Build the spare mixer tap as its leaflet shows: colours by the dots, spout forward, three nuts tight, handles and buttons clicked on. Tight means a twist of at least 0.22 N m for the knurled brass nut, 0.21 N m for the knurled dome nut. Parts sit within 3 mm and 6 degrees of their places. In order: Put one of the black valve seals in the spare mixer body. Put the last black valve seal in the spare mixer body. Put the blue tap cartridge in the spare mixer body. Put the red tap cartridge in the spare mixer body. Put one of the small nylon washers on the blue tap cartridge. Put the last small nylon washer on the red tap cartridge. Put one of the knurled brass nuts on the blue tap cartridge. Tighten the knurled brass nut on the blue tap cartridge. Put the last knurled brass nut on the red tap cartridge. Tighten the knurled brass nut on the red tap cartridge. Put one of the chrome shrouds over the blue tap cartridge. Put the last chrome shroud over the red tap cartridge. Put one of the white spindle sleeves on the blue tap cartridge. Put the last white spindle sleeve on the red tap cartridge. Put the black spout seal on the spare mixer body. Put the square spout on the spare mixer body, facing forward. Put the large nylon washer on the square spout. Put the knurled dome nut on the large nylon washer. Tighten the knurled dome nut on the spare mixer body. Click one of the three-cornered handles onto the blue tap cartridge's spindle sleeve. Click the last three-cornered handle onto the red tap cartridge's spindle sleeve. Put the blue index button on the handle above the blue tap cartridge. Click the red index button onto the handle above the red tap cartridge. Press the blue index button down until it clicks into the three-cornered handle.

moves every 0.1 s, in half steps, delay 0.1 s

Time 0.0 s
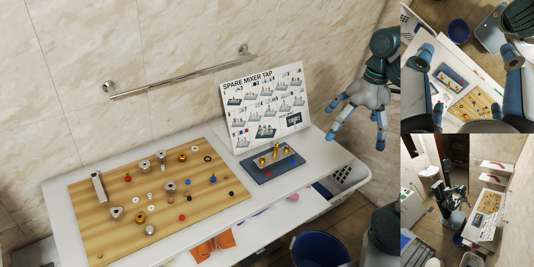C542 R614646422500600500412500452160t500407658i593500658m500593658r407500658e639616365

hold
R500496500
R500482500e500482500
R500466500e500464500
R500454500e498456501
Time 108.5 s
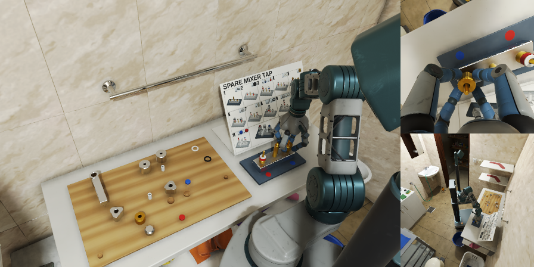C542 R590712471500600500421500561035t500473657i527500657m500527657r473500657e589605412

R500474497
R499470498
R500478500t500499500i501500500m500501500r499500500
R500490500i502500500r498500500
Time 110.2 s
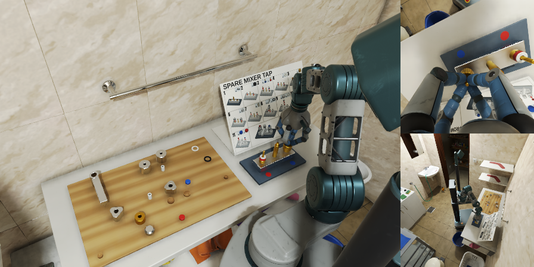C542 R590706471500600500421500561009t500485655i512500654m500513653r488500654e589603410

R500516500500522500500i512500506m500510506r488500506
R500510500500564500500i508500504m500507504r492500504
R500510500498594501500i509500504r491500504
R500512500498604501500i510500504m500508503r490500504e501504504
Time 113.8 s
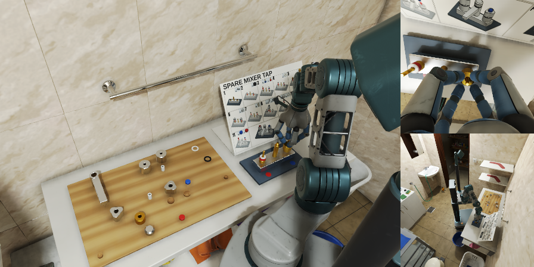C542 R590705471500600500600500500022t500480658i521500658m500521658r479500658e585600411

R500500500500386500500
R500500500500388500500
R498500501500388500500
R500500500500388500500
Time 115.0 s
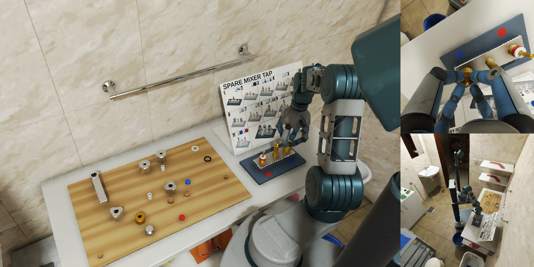C542 R590705471500600500419500559022t500480658i521500658m500521658r479500658e589602410

R500500500500388500500
R500500500500388500500
R500500500500388500500
R500500500500386500500
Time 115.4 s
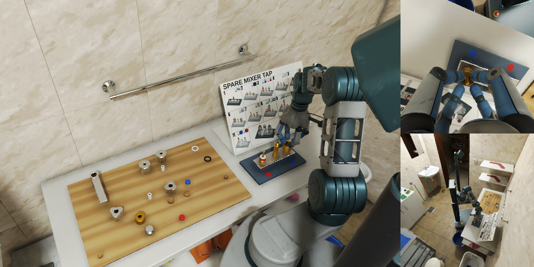C542 R590705471500600500402500481022t500480658i521500658m500521658r479500658e590604409

R499500498502386499500
R499500498502388499500
R500500500500388500500
R500506500500412500500
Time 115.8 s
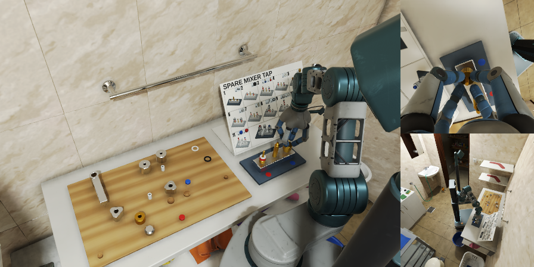C542 R590705471500600500448500414022t500480658i521500658m500521658r479500658e590604409

R500520500500456500500
R500520500500512500500
R500512500500568500500
R500508500500604500500
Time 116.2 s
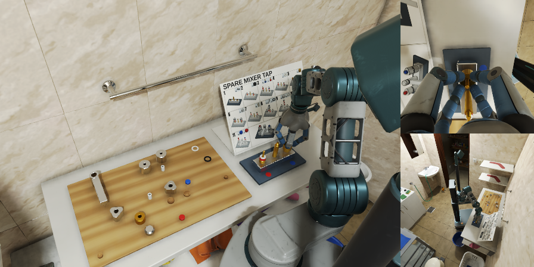C542 R590708471500600500464500407021t500480657i520500658m500520658r479500658e590604410

R500508500500614500500r501500499
R500508500500616500500i499500500
R500508500498616501500m500499500
R500508500498616501500t500499500
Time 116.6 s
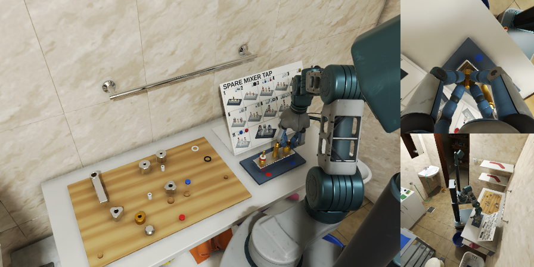C542 R590708471500600501407500462021t500480657i520500658m500520658r479500657e589603411

R499508498500616500500
R499506498500616500500r501500500
R499506498498616501500r502500500
R500506500498616501500
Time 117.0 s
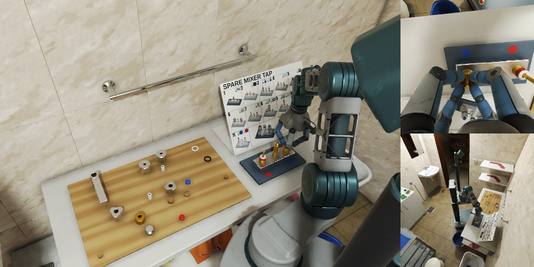C542 R590708471500600500410500543021t500480657i520500657m500520658r479500657e587602411

R500506500500614500500
R499506498500614500500e498500504
R499506498500616500500m500499499
R500506500498616501500t500500501
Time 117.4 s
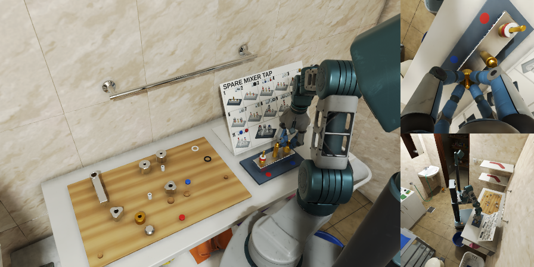C542 R590708471500600500471500596022t500480657i520500657m500520658r480500658e586601412

R498506501498616501500r502500499
R497506500500616500500
R499506498500616500500
R498506501500614500500e496500505
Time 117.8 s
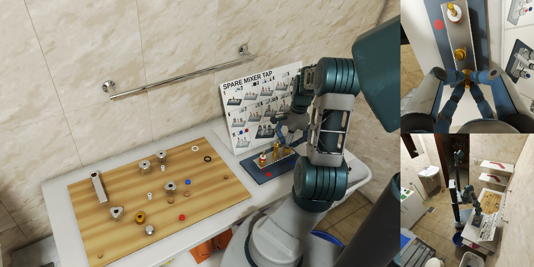C542 R590708471500600500552500586021t500480658i520500657m500520657r480500658e584600413

R498506501500614500500
R500506500500616500500
R498506501500616500500m500498500
R500506500500616500500
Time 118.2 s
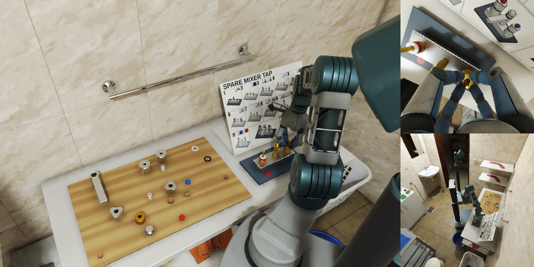C542 R590708471500600500598500520021t500480658i520500658m500520657r480500657e583599414

R500506500500616500500t500500499r502500499
R498506501500616500500e492498506
R498506501500616500500
R500506500500614500500
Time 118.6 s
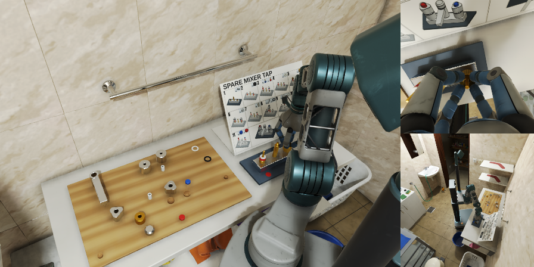C542 R590708471500600500580500440021t500480657i520500658m500520658r480500657e580599415

R497506500500614500500r502500500
R499506498500590500500i501500500
R500506500498548501500t500500501
hold
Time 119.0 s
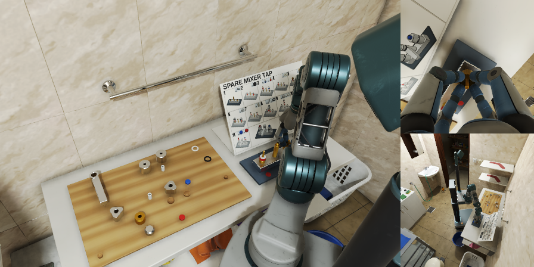C542 R590708471500600501524501403021t500480657i520500657m500520658r480500657e577598416

hold
hold
R497494500
R497484500500494500500
R500486500500454500500r501500500e508498487
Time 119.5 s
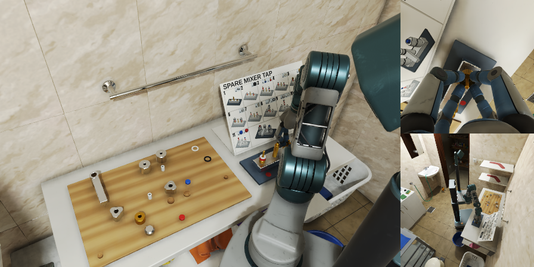C542 R590708471500600500521500402021t500480658i520500657m500520657r481500657e577598416

R502494499500412500500m500501500r499500500e516502491
R502500499500392500500
R498500501500388500500
R498498501500388500500r499500500
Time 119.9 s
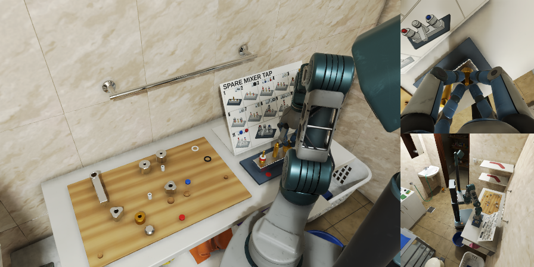C542 R590706471500600500568500426020t500480658i520500657m500519657r481500657e579598414

R500500500500388500500
R502500499500386500500e518502494
R500500500501386502500
R502500499501388502500
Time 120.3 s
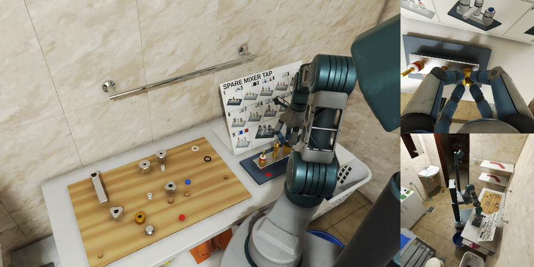C542 R590706471500600500600500501021t500480658i520500657m500520657r480500657e581599413

R500500500500388500500
R498500501500386500500
R500500500500386500500
R500500500500388500500e514506495
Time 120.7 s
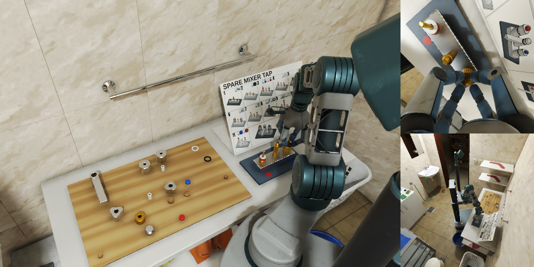C542 R590706471500600500567500575021t500480658i520500657m500520657r480500657e584599412

R500500500500388500500
R502500499500388500500
R500500500500388500500
R498500501500386500500
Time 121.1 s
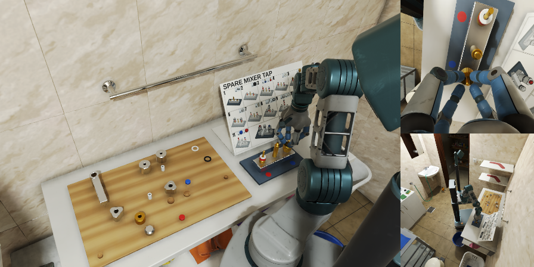C542 R590706471500600500490500599021t500480658i520500657m500520657r480500657e586600411

R500500500500386500500
R500500500500388500500
R500500500500388500500e509508496
R500500500500388500500
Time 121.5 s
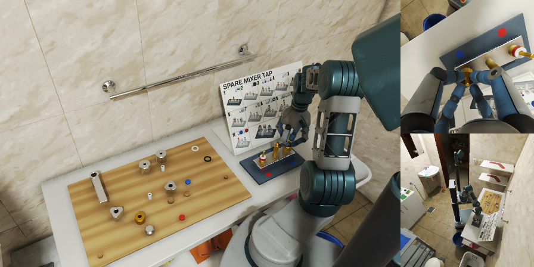C542 R590706471500600500420500559021t500480658i520500657m500520657r480500657e587601411

R499500498500388500500
R498500501502386499500
R500500500502386499500
R502500499500388500500
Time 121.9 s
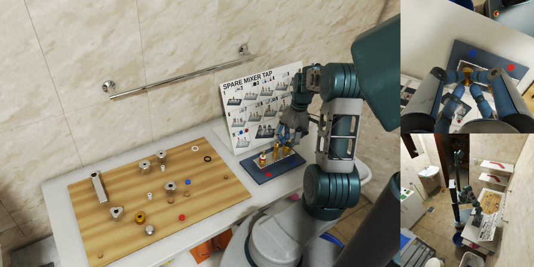C542 R590706471500600500402500480021t500480658i520500657m500520657r480500657e588602410

R500500500500388500500
R500500500500386500500e506506495
R500502500500394500500
R502512499500434500500
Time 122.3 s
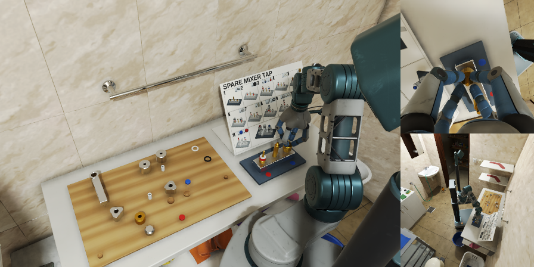C542 R590706471500600500449500414021t500480658i520500657m500520657r480500657e589603410

R498522501500484500500
R497518500500542500500
R499508498500588500500
R500508500500610500500i499500500
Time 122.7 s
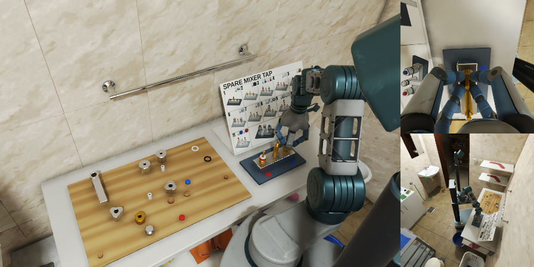C542 R590708471500600500464500407021t500480658i520500657m500520657r480500657e589604411

R499508498500616500500e500502503
R499508498500616500500t500500499
R499508498500616500500m500501501
R500508500498616501500
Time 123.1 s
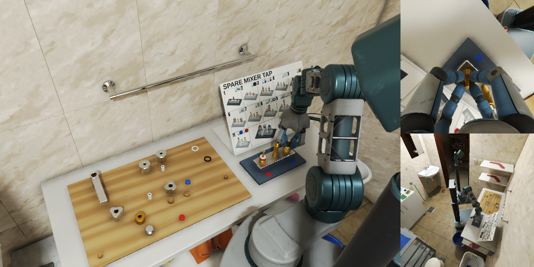C542 R590708471500600501407500462021t500480658i520500657m500520657r480500657e589603411

R500506500498614501500
R499506498498614501500r499500501
R497506500500616500500i500500501e496500505
R498506501499616498500t500500501
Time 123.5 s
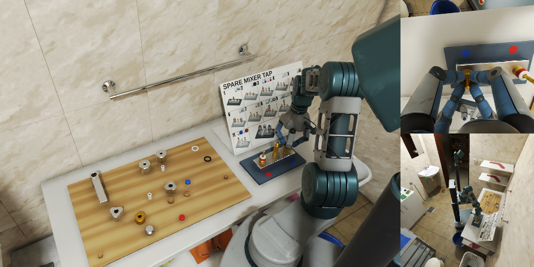C542 R590708471500600500410500543021t500480657i520500657m500520657r480500657e587602412

R500506500500616500500
R500508500498616501500
R500508500498616501500t500501500
R500508500500614500500
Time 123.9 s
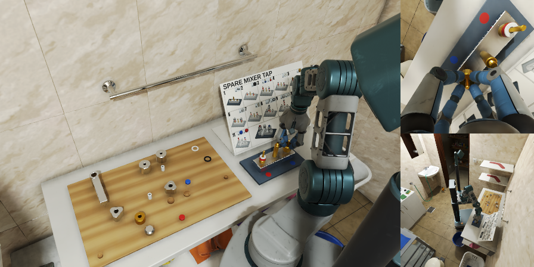C542 R590708471500600500471500596021t500480658i520500658m500520657r480500658e586601413

R499506498500614500500m500502501r501500500e495500504
R500506500500616500500
R500508500500616500500
R498508501500616500500
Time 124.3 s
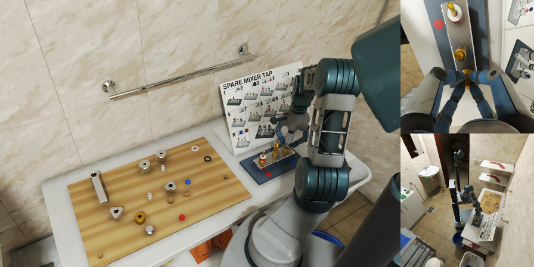C542 R590708471500600500551500586021t500480658i520500658m500520658r480500658e585600413

R500506500500616500500i500500499
R500506500498614501500e495500506
R498506501500614500500
R500506500500616500500
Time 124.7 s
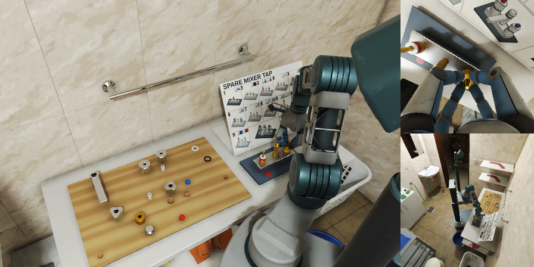C542 R590708471500600500598500520021t500480658i520500657m500520658r480500658e582600414

R500506500500616500500
R500506500500616500500e492498506
R500506500500616500500r500500499
R500506500500616500500
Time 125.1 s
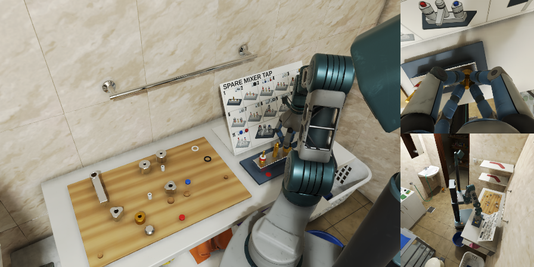C542 R590708471500600500580500441021t500480658i520500657m500521658r480500658e580599415

R497506500500608500500i500500501m500501500
R499506498500568500500m500501500r501500500
R499506498500526500500t500499500m500499500
hold
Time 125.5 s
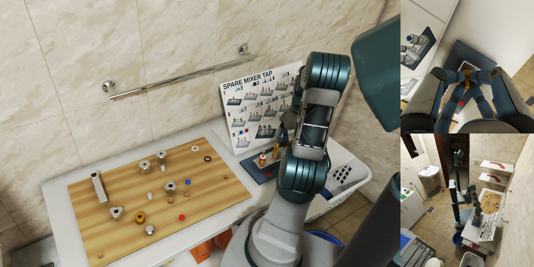C542 R590708471500600500523501403021t500480658i520500658m500521658r480500657e577598416

hold
R500494500
R500484500499494498500
R498486501500456500500e510498490
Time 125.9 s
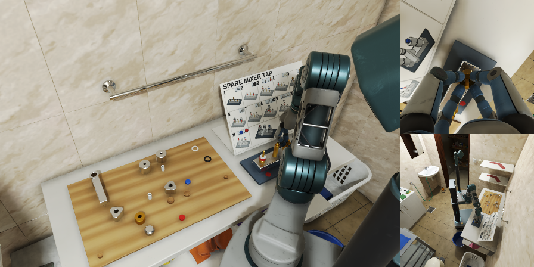C542 R590708471500600500522500402022t500480657i520500658m500520658r480500657e577598415

R497494500500414500500e517500493
R502500499500392500500
R500500500500386500500
R500498500500386500500
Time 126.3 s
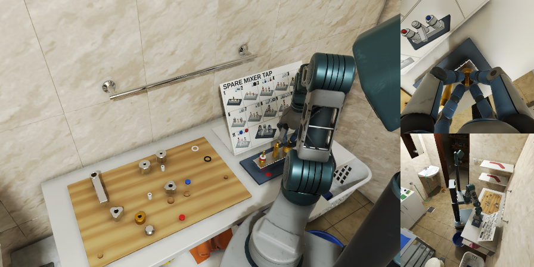C542 R590706471500600500568500426021t500480657i520500658m500520658r480500657e579598414

R502498499500388500500
R500500500500388500500
R500502500500388500500e516506495
R500500500500388500500
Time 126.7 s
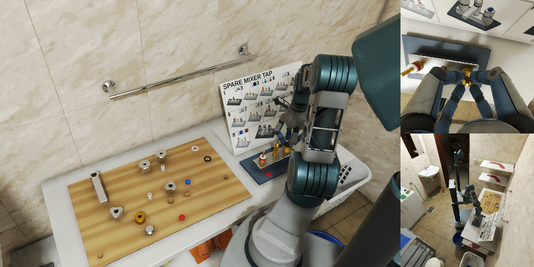C542 R590706471500600500600500501021t500480657i520500658m500520658r480500657e581598413

R502500499498386501500
R498500501500386500500
R498500501500388500500
R499500498500388500500
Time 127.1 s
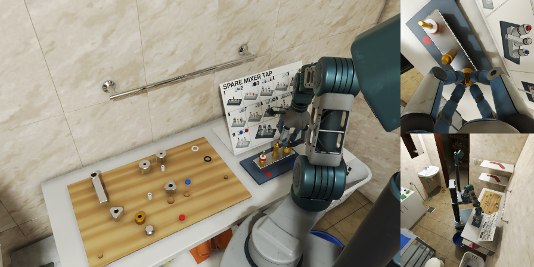C542 R590706471500600500567500575021t500480657i520500658m500520658r481500657e584599412

R502500499500388500500e514506495
R500500500500386500500
R500500500500386500500r499500500
R498500501500388500500
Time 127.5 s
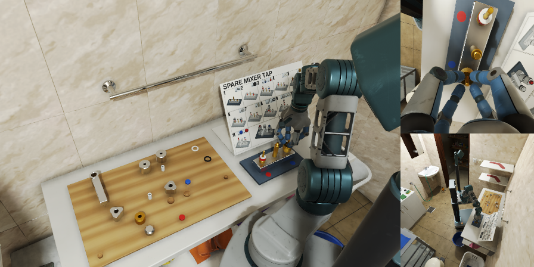C542 R590706471500600500490500599021t500480657i520500658m500520658r481500657e586600411

R500500500500388500500
R502500499500386500500
R500500500500388500500
R498500501500388500500e509508496
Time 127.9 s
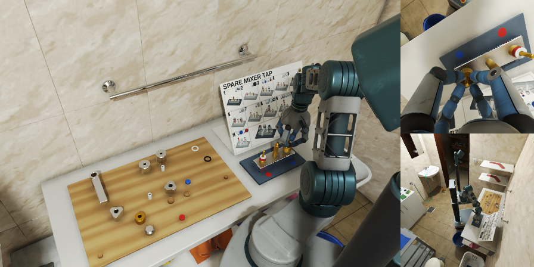C542 R590706471500600500419500559021t500480657i520500658m500520658r480500657e587601411

R500500500500388500500
R500500497500386500500
R500500500500386500500
R498500501502388499500
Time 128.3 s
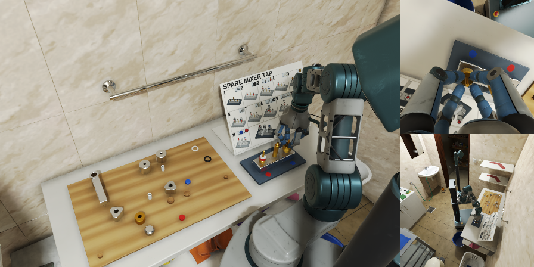C542 R590706471500600500402500480021t500480657i520500658m500520658r480500657e588602410

R500500500502388499500
R500500500500386500500
R500502500500394500500
R500512500500434500500e506510501
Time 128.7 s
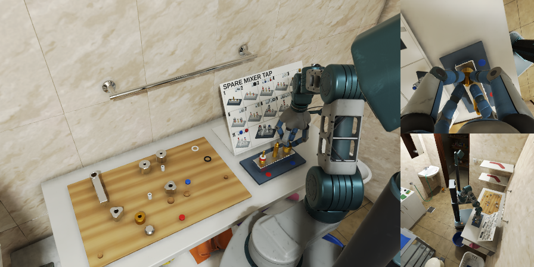C542 R590706471500600500449500414021t500480657i520500658m500520658r480500657e589603410

R499522498500484500500
R500518500500542500500
R500508500500588500500
R500508500500610500500
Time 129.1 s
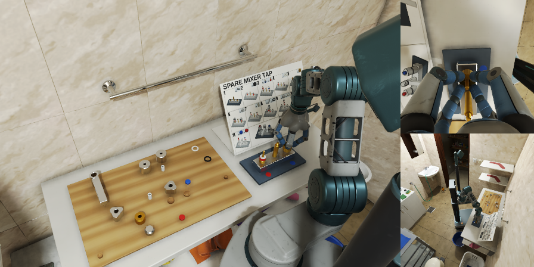C542 R590708471500600500464500407021t500480657i520500658m500520658r480500657e589604411

R500508500500616500500
R499508498500616500500r501500501
R500508500500616500500i501500500e500500503
R500508500500616500500t500501500e500502503
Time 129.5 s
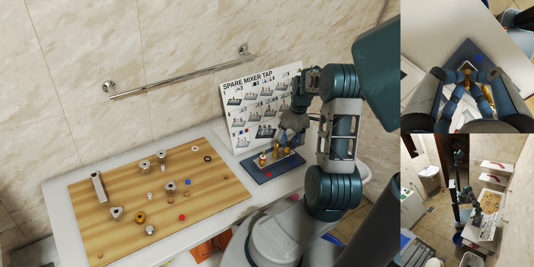C542 R590708471500600500407500462021t500480657i520500658m500520658r480500657e588603411

R499508498500616500500
R499508498498614501500
R499508498498614501500
R499508498500616500500
